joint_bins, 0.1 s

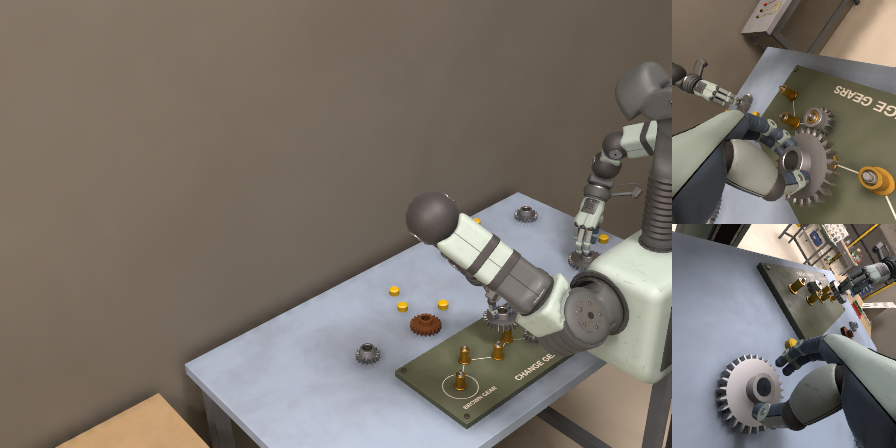R joints 130 58 26 94 44 -53 -154, 409 -332 51, 0 0 -100, -24 97 0, 45, tips 13 10 104, 20 68 105, 5 68 105, -8 34 55. L joints 137 28 32 129 4 -19 -91, 347 59 93, 0 1 -100, 14 99 0, 24, tips 13 -20 104, 20 -57 105, 5 -57 106, -8 -35 47. Torso joints 728. Base. Camera -586 1197 1209, 68 -52 -52, -63 -77 -6

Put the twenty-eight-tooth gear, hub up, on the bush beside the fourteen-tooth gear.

127 128 128 128 127 128 128 142 128 128 128 128 128 128 128 128 128 128 128 128 124 129 131 129 130 131 126 30 128 128 128 128 128 128 128 128 128 128 128 128 129 128 128 128
